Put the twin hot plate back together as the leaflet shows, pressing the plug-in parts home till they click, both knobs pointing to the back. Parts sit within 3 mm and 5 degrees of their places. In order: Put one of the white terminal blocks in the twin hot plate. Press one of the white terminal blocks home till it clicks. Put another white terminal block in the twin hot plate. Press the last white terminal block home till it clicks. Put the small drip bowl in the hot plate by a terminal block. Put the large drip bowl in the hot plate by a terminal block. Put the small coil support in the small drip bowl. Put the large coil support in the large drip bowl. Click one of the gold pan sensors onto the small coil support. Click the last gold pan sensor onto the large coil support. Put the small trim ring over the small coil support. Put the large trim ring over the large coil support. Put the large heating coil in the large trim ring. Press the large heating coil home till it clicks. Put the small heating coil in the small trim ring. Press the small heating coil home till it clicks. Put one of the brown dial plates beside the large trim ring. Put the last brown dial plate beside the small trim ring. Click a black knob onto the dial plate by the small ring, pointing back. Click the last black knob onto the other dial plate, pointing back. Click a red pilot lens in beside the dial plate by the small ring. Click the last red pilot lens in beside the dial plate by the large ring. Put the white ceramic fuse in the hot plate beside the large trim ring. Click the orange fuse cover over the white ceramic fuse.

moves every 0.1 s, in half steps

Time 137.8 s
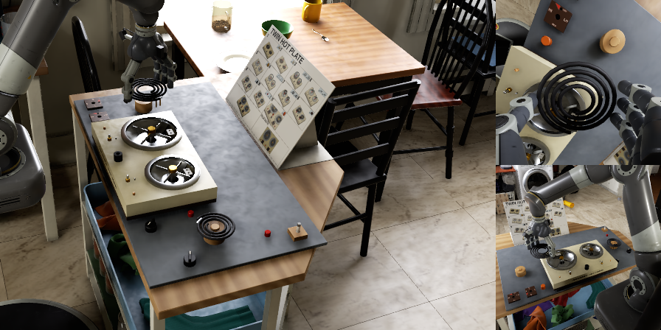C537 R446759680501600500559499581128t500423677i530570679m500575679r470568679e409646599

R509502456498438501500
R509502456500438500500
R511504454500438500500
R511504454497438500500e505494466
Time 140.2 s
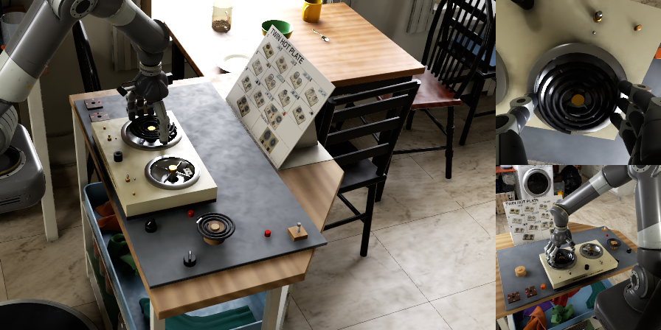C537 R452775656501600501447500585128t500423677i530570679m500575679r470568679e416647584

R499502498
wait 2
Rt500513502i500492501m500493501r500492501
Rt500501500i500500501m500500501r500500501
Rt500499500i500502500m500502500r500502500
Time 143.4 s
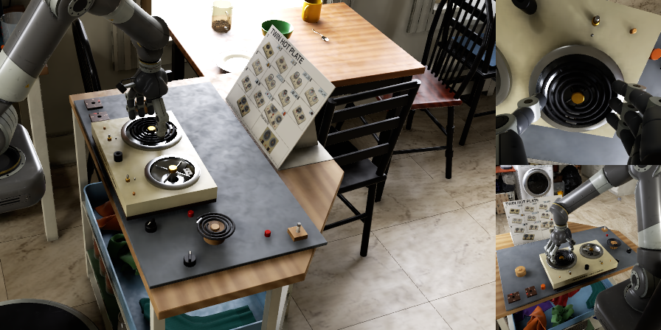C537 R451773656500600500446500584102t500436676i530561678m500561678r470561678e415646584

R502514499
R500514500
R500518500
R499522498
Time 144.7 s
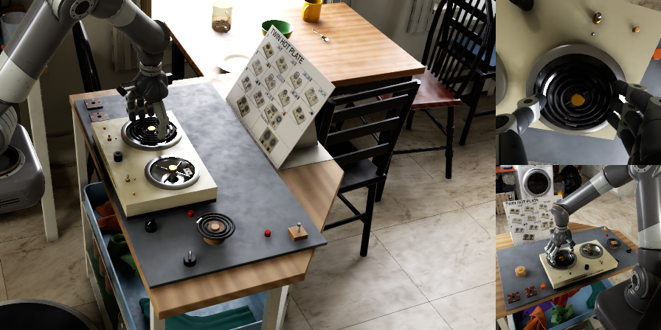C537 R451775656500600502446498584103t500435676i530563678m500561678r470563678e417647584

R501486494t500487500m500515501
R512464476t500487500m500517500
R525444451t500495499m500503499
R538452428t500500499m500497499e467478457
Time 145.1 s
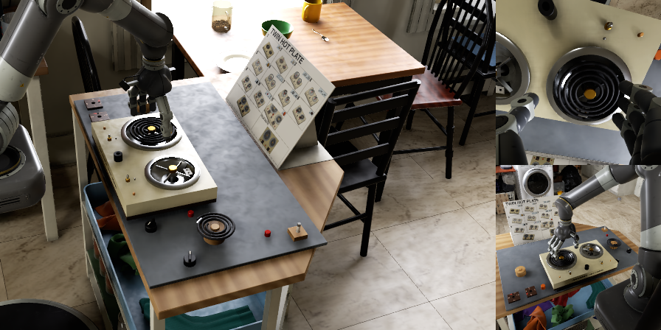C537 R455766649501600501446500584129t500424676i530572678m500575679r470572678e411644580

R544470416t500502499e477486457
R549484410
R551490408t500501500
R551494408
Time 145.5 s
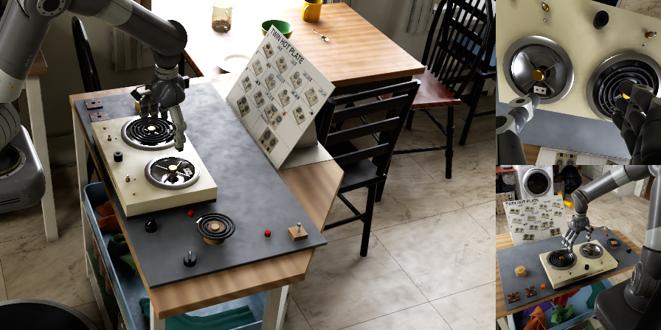C537 R466762629500600501446500584124t500425676i530572678m500572678r470572678e406641571

R551496408
R550498407
R550500407
R550502407
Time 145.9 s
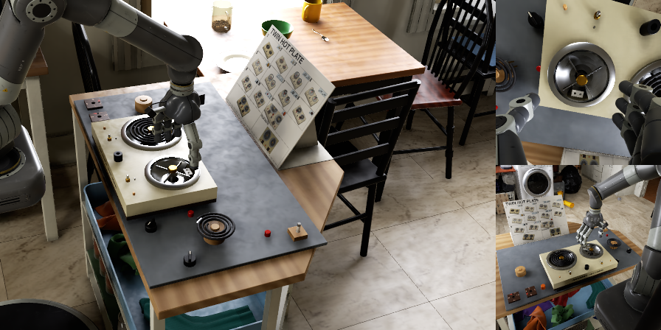C537 R477762608500600501446499584124t500426676i530572678m500572678r470572678e406641564

R551502408
R549506410
R549512410e521518461
R549516410e526522458
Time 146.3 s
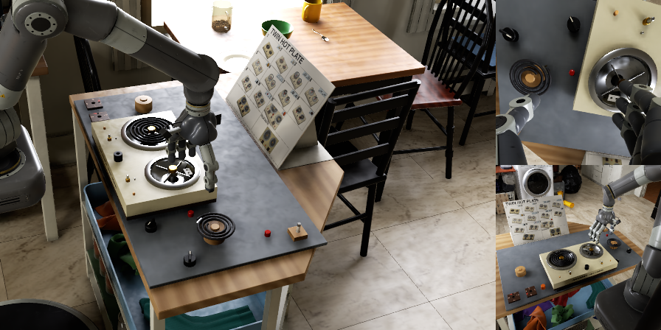C537 R488764588500600501446499584124t500426676i530572678m500572678r470572678e409644556

R549520410
R545526418
R542530426
R534528439
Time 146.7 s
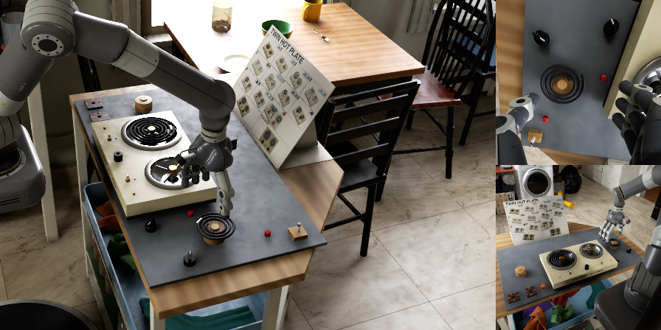C537 R498770571500600501446499584124t500426676i530572678m500572678r470572678e416650548

R525526451
R517520467
R510516480
R504508492
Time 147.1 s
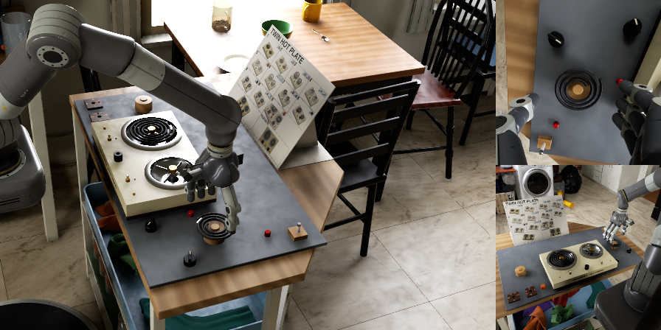C537 R502774564500600500447500585124t500426676i530572678m500572678r470572678e419654544

R502502499
hold
hold
R498512501
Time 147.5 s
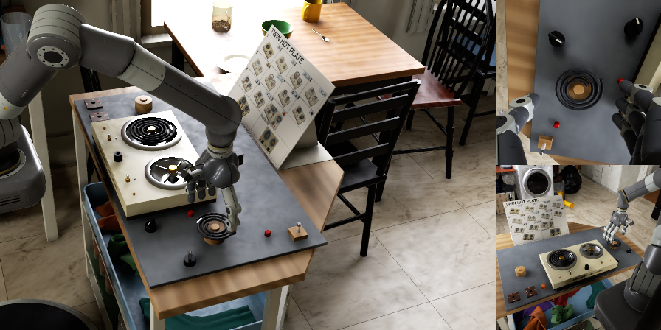C537 R502774564500600500447500585124t500426676i530572678m500572678r470572678e419654544

R498524501
R500532500
R500536500
R500540500
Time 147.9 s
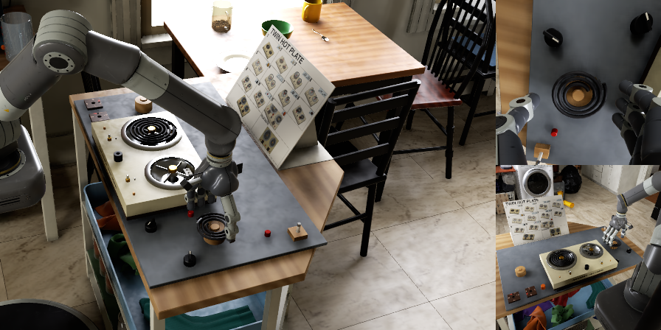C537 R502782564500600500447500585124t500426676i530572678m500572678r470572678e422656543

R498538501
R498526501
R500514500
hold
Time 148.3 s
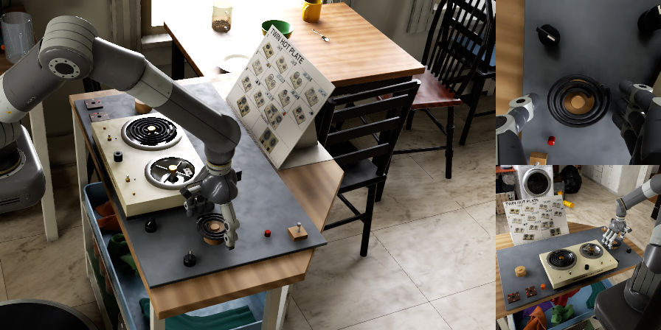C537 R502787564500600500447500585124t500426676i530572678m500572678r470572678e425659543

hold
Rt500504500i500496500m500497500r500496500
Rt500505500i500495500m500496500r500495500
Ri500495500m500496500r500495500
Rt500503500i500495500m500496500r500495500
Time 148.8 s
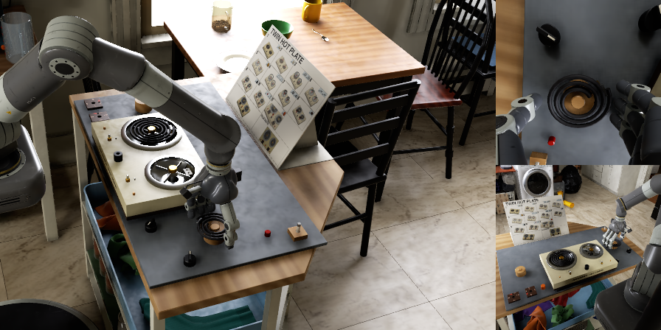C537 R502787564500600500447500585116t500430676i530567678m500568678r470567678e425659543

Rt500502500i500495500m500496500r500495500
Rt500503500i500494500m500496500r500495500
Rt500504500i500494500m500496500r500495500
Rt500504500i500494500m500496500r500495500
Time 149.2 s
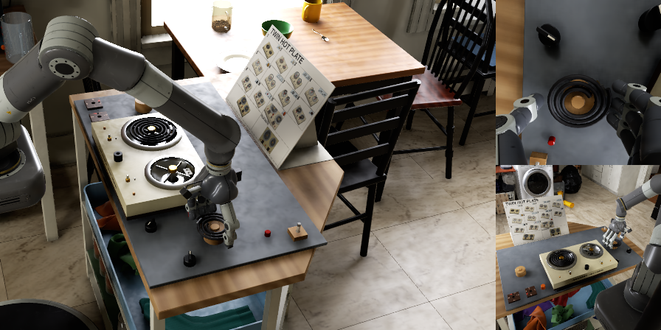C537 R502787564500600500447500585109t500432676i530560678m500564678r470561678e425659543

Rt500504500i500494500m500496500r500495500
Rt500499500i500494500m500501500r500495500
Ri500495500m500501500r500495500
Ri500499500r500495500
Rt500507501i500498500m500498500r500498500
Rt500518500i500493500m500493500r500495500
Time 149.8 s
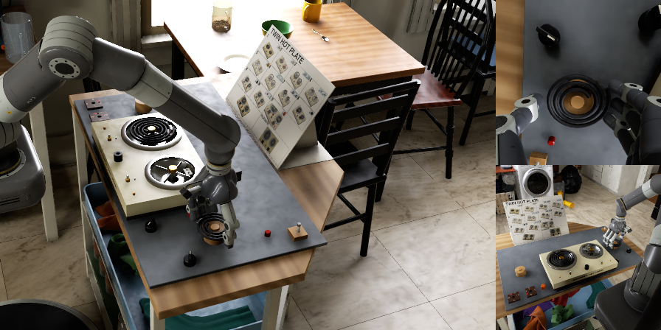C537 R502787564500600500447500585109t500432676i530555678m500564678r470555678e425659543

Rt500528500i500488500m500488501r500490500
Rt500529498i500485499m500486500r500486499
Rt500529498i500483499m500484500r500484499
R498494501
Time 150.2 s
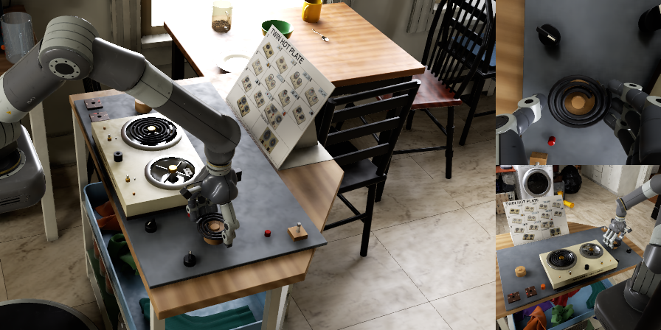C537 R502787564500600500447500585104t500436676i530554678m500563678r470556678e425659543

R500486500
R500474500i500484499
R500466500
R500468500
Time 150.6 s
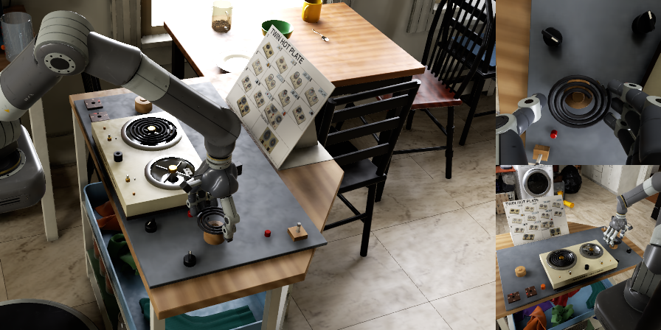C537 R502781564501600500447500585104t500436676i530554678m500563678r470556678e423657543

R500480500
R500492500
hold
hold
R494484509500510500500
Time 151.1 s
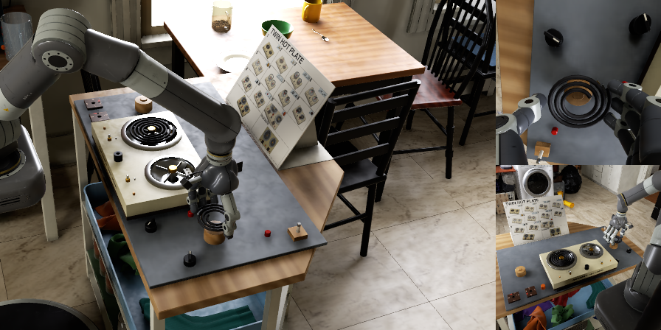C537 R502779564500600500447500585104t500436676i530554678m500563678r470556678e422656544

R489470518500524500500
R482460529498538501500e477474523
R477456535498550501500
R473454538500558500500
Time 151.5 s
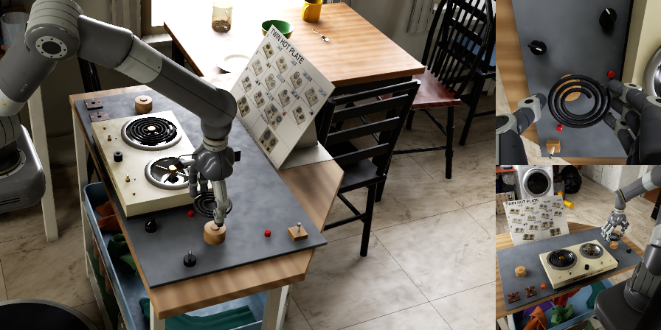C537 R498772570500600499472501596104t500436676i530554678m500563678r470556678e417650549

R470454543500560500500
R469456546500562500500
R471460545501562502500
R471468542501562502500
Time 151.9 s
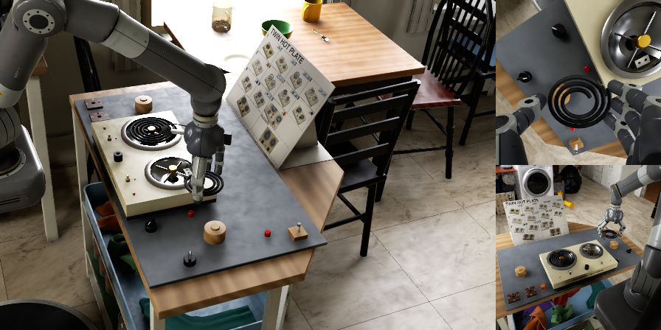C537 R492762580500600500519500598104t500436676i530554678m500563678r470556678e409643558

R471476542501562502500
R470488543501562502500
R471496545500560500500
R473500543500560500500
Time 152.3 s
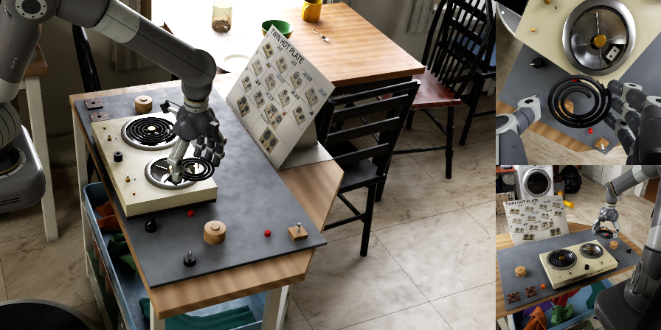C537 R485759589500600500562500578104t500436676i530554678m500563678r470556678e403640565

R471500545501562502500
R470502543501562502500
R470504543500562500500
R470506543500562500500
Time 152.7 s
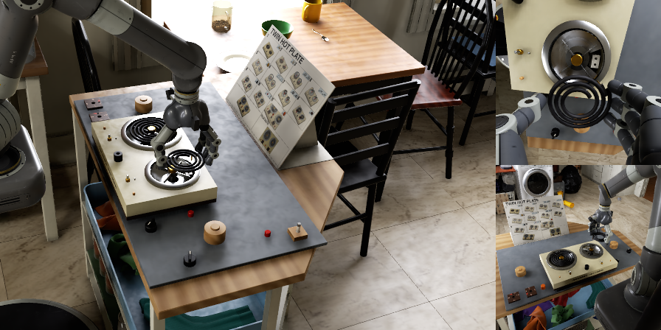C537 R479760599500600500591500540104t500436676i530554678m500563678r470556678e400638570

R471508542500560500500
R473516541500556500500
R476524538500552500500e504502509
R482534529501540502500
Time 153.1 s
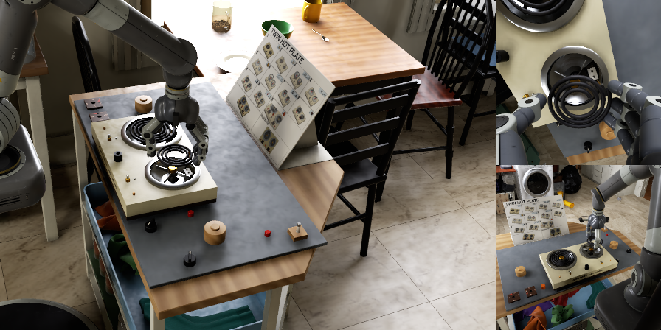C537 R473764608500600500600500498104t500436676i530554678m500563678r470556678e399638574

R488542517503526500500
R493538508502512499500
R497526502
R500514500500500500500
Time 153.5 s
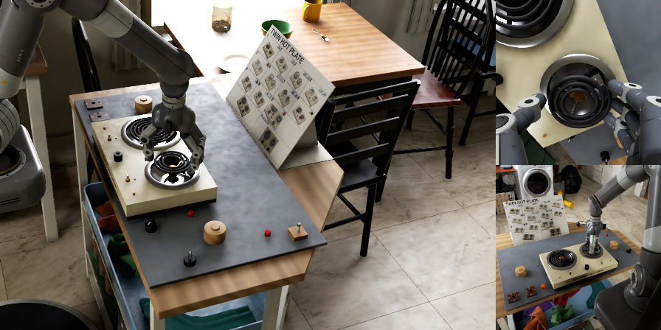C537 R471772610500600500599500485104t500436676i530554678m500563678r470556678e403640575

hold
R500498500
hold
hold
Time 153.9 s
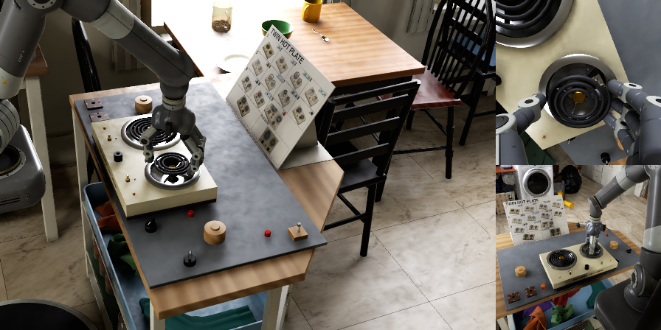C537 R471772610500600500599500485104t500436676i530554678m500563678r470556678e404640575

hold
R500502500500502500500
R501506502499502498500
R503510500
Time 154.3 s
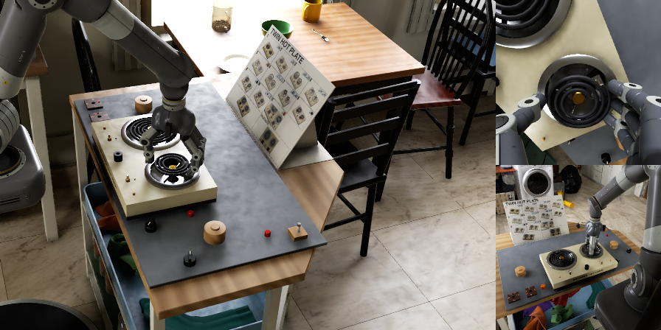C537 R471773610500600500599500485104t500436676i530554678m500563678r470556678e404640575

R500510500
R500506500
R500502500
R500502500
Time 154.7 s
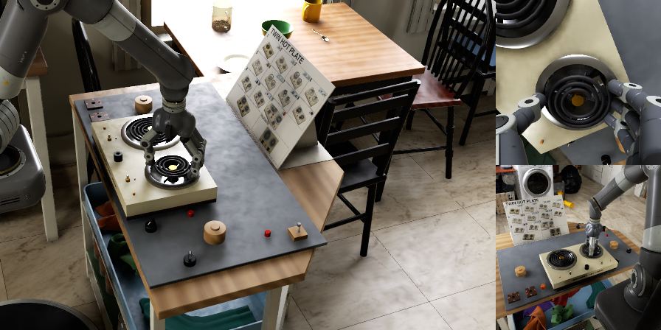C537 R471775610500600500599500484104t500436676i530554678m500563678r470556678e406640575

R500504500
hold
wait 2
R500500500t500514500i500492500m500492500r500492500
Rt500499500i500499500m500499500r500499500
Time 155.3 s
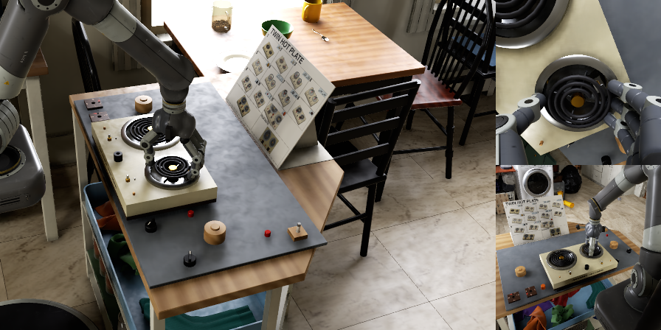C537 R471775610500600500599500484105t500435676i530554678m500563678r470556678e406641575

Rt500499500i500502500m500502500r500502500
Rt500498500i500503500m500503500r500503500
Rt500498500i500504500m500504500r500504500
Rt500494500i500512500m500508500r500510500
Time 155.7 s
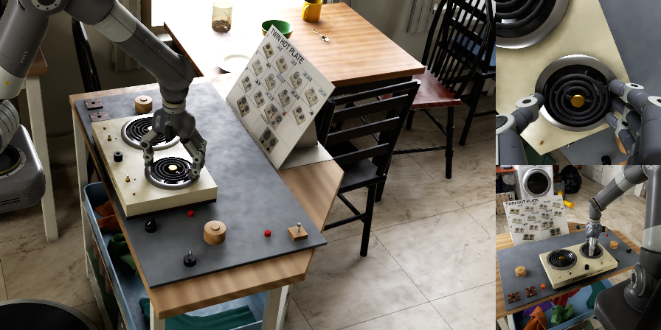C537 R471775610500600500599500484111t500432676i530558678m500566678r470559678e406641575

Rt500496500m500505500
Rt500498500m500501500
Rm500497500
Rt500501500
R499498498
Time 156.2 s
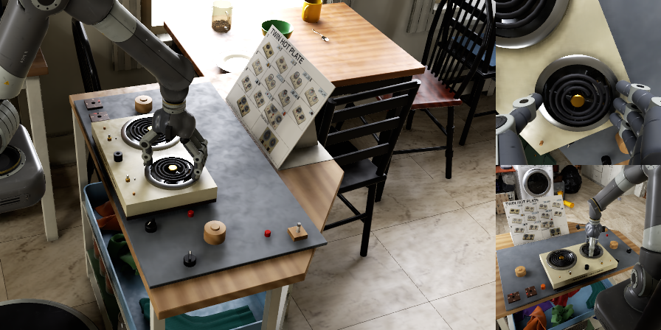C537 R471775610500600500599500484115t500430676i530567678m500568678r470567678e406641575

R499492498
R500488500t500505500i500495500m500492500r500495500
R500488500m500490500
R500490497i500495500m500495500r500495500
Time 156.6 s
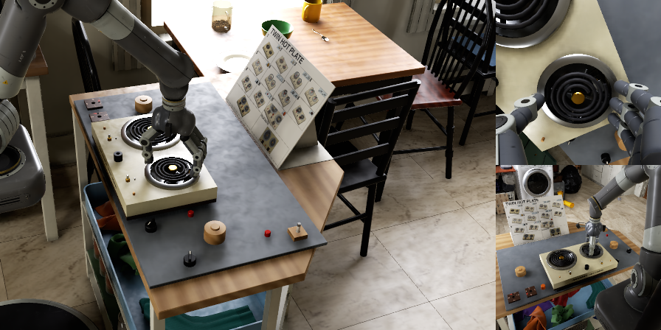C537 R471773610500600500599500485103t500434676i530563678m500560678r470563678e404640575

R500488497t500503500i500495500m500496500r500495500
R500490497i500495500r500495500
Rt500503500i500496500
Rt500504500
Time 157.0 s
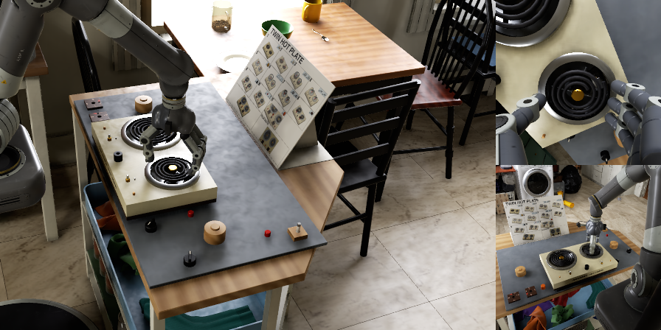C537 R471771610500600500599500484099t500436676i530558678m500558678r470558678e403639575

Rt500508500i500495500m500495500r500495500
Rt500512500i500489500m500489500r500490500
Rt500511500i500495500m500495500r500495500
Ri500495500m500495500r500495500
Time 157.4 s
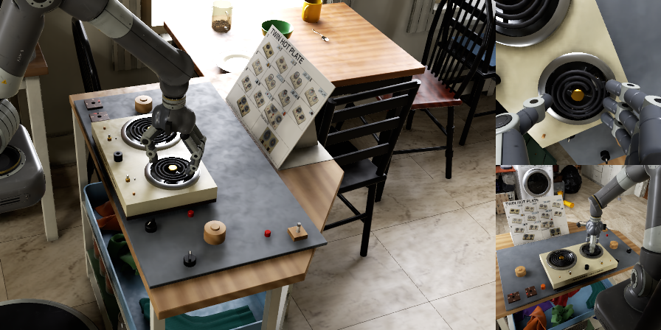C537 R471772610500600500599500484080t500447676i530551678m500551678r470551678e403639575

Rt500501500i500496500m500496500r500496500
Rt500511499i500489499m500489499r500489499
Rt500505500i500498500m500498500r500498500
Rt500501500
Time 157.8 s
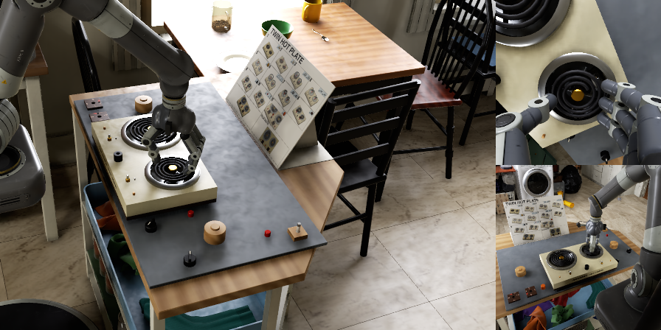C537 R471772610500600500599500484068t500454675i530545678m500545678r470545678e403639575

Rt500497501
Rm500502500
R500502500t500498500
R500508500
R500516500
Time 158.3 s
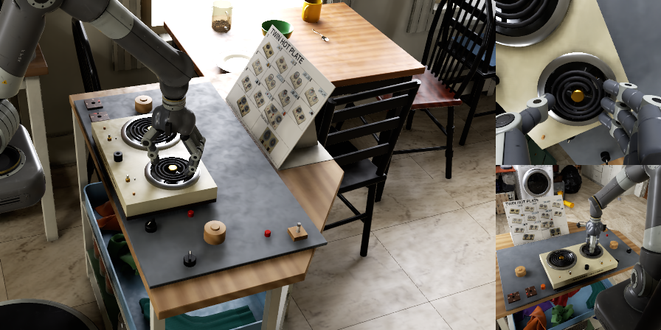C537 R471773610500600500599500484074t500450676i530547678m500547678r470547678e404640575

R500516500
R500514500
R498516501
R498520501
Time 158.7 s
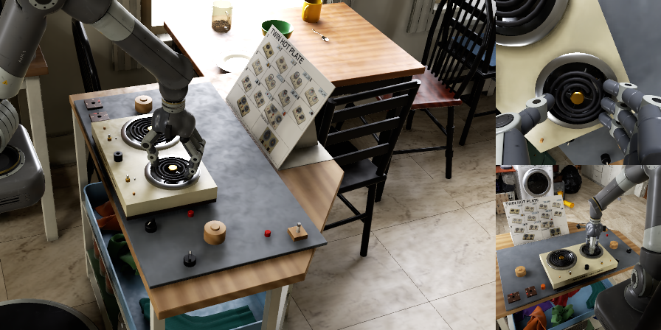C537 R471775610501600500599499484074t500450675i530547678m500547677r470547678e405640575

R500524500m500501501
R497526500
R497526500t500502501
Rm500502502
Rm500502503
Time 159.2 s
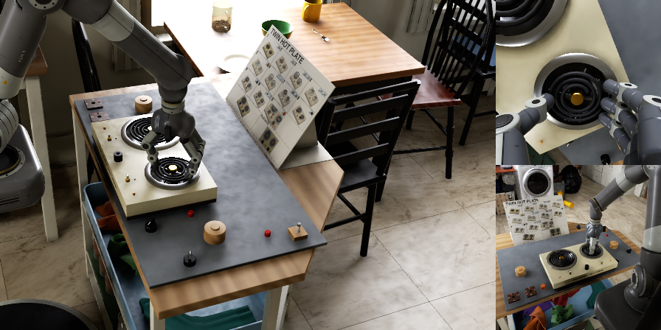C537 R472775610502600500599498484075t500449676i530547678m500547676r470547678e405640575

Rt500503501
hold
Rm500503503
R498524501m500503503
R500512500
R500496500t500503500m500503503
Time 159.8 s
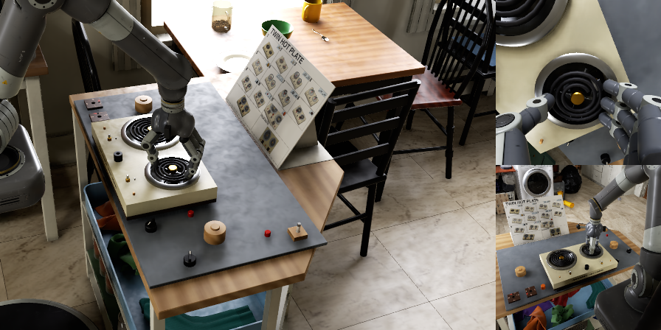C537 R471774610502600500599498484074t500450676i530547678m500547678r470547678e405640575

R500488500t500503500
R500482500
Rt500499500m500499499
R500496500m500498498
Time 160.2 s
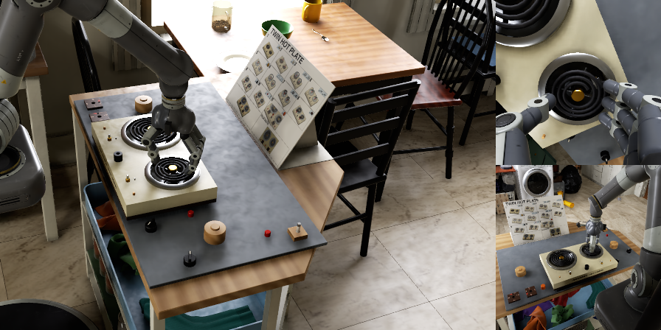C537 R471772610501600500599499484074t500451676i530547678m500549680r470547678e403639575

R500500500
hold
Ri500501500r500501500
Rt500493502i500511501m500506502r500511501
Rt500479504i500532501m500520503r500532501
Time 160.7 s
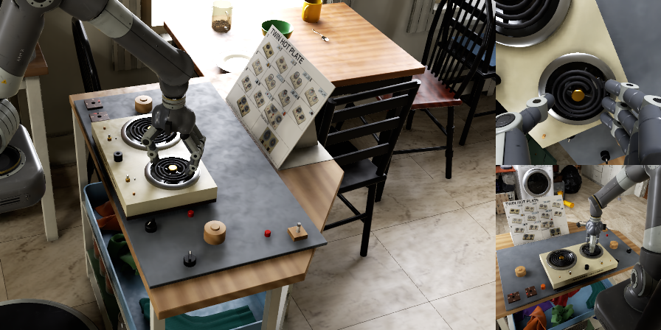C537 R471772610500600500599500484082t500447677i530554679m500552680r470554679e403639575

Rt500466502i500552494m500532502r500552494
Rt500468499i500555484m500534498r500555484
Rt500476496i500540482m500523496r500540482
Rt500486496m500511497r500520488
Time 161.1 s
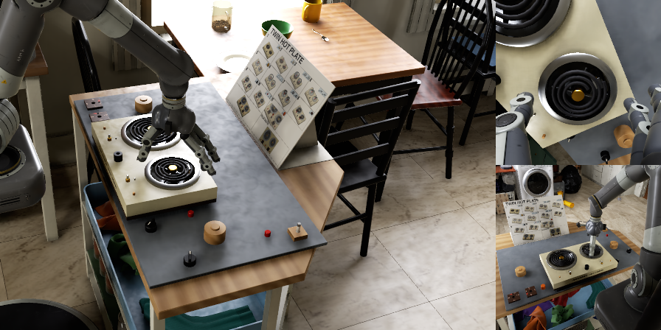C537 R471772610500600500599500484152t500412678i530615665m500588679r470615665e403639575

Ri500511492r500511492
Rt500497499i500508494r500508494
R498498501500498500500t500503500m500496500
R493484508500488500500t500512500m500488500
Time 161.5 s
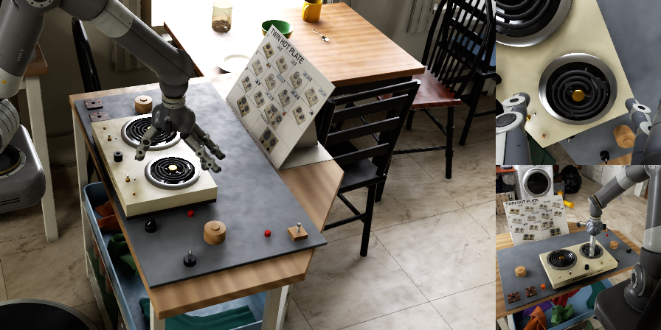C537 R471771610500600500599500486152t500410677i530625657m500587678r470625657e403639575

R486470518500476500500m500488500
R476470531500462500500t500510499m500489499
R467476543500450500500t500508499m500489499
R463484548500440500500t500507500m500489500
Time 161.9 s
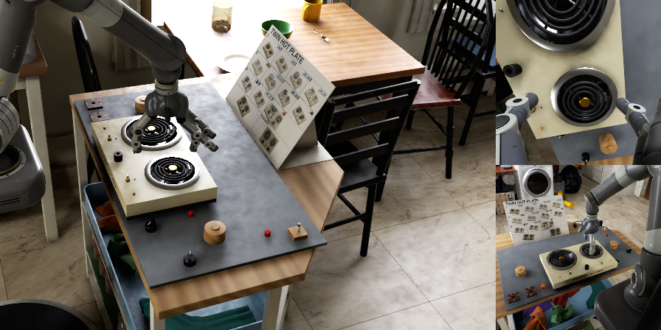C537 R465765618501600500598499519124t500424676i530625657m500570678r470625657e397637576

R460488550500436500500t500506500m500488500
R459490551500436500500t500507499m500487500
R462490552500438500500t500508499m500488500
R462492552500436500500t500508500m500488500e493498500
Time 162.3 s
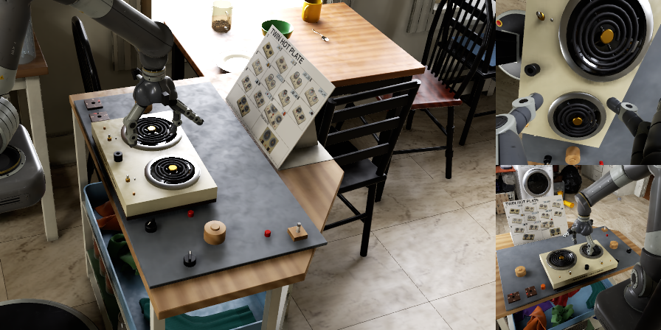C537 R456763629501600500577499564101t500432676i530625657m500556678r470625657e393636578

R460494550501436502500t500509500m500488497
R460494550501438502500t500509500m500488493
R460494553503438500500t500510500m500494497
R459496551502436499500t500510500m500496495
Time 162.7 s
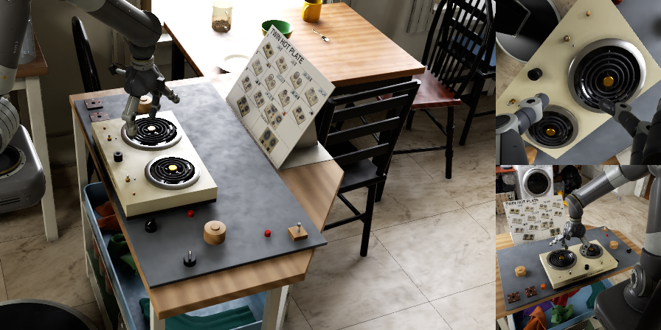C537 R447761641501600502537498593078t500442676i530625657m500543673r470625657e392636579

R462498549500436500500t500510500
R462498549501436502500t500509498
R462500552501438502500t500509494
R462500552503438500500t500507500i500498501m500489498r500498501
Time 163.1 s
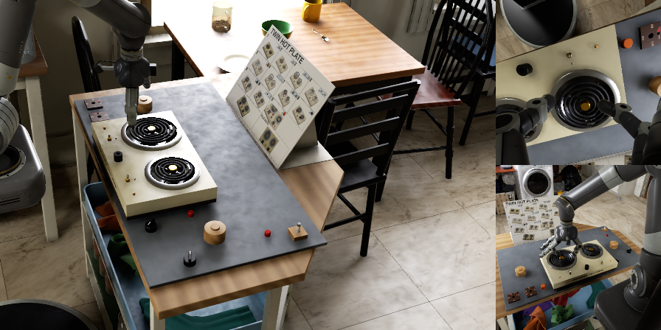C537 R439761652500600502489498599064t500453673i530625657m500540670r470625657e394637581

R460500553503436500500t500503497i500499500m500501500r500500499e528510504
R462500552501436502500t500505499i500499500m500496499r500500499
R462502549501438502500t500514496i500496504m500486496r500496504
R460504550501438502500t500501496i500502499m500502500r500501500
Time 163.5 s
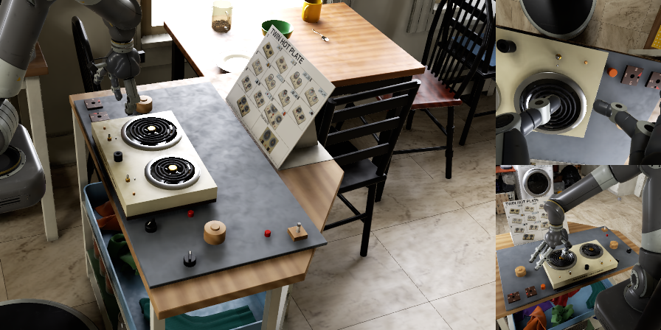C537 R430761663498600502443497582044t500462671i530622659m500530667r470623659e401639583

R460504553501436502500t500497496m500508502
R462504552501436502500r500502498
R462504552503438500500
R459510551502438499500t500498500
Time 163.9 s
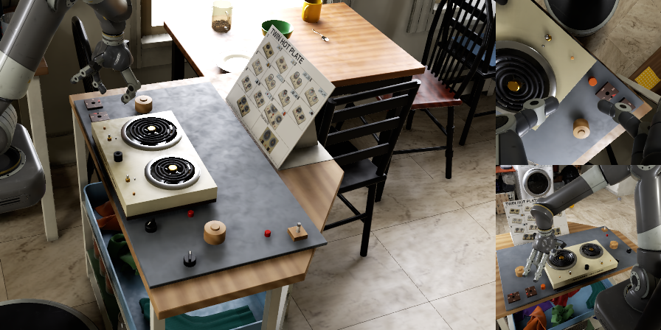C537 R421762675497600502411496545060t500457667i530625657m500540670r470624657e409644588

R459518551500436500500
R460540553501436502500
R463560551501438502500
R463574548501440502500
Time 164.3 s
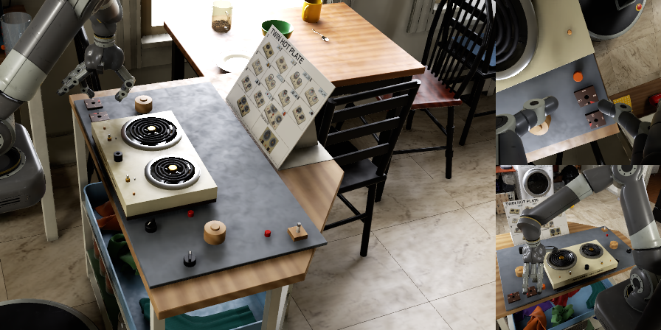C537 R412773686495600499400495497061t500457668i530625657m500541670r470625657e419652599

R465576544501446502500
R471568537503456500500
R478556527502466499500
R486540518502476499500
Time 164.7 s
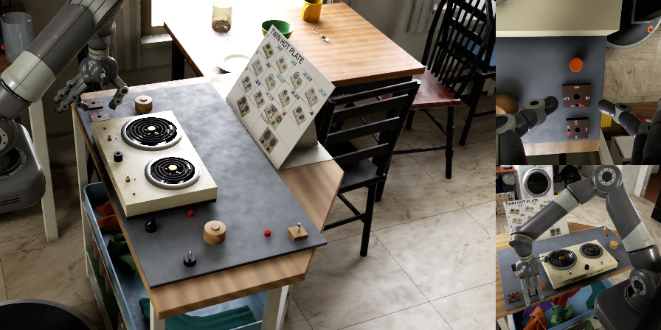C537 R406787693495600498406495465061t500457668i530625657m500541670r470625657e426664613

R491526512502486499500
R495512504
hold
R502500499
